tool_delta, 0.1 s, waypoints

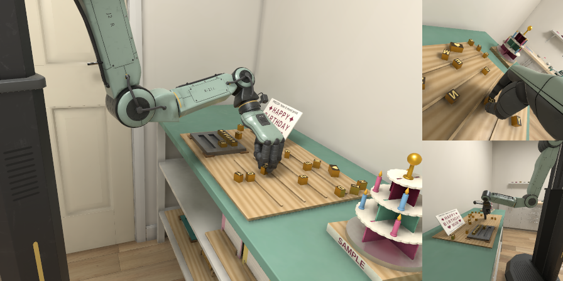R 189 414 845, 2 100 -3, 57 -4 -82, 2, tips 20 41 148, 21 71 150, 8 53 88, -13 49 78. Base. Camera 452, 2 38 93, 100 -6 0

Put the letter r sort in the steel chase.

R500489464500501485498t501509497i501491497m500499495r500500495 B500500500
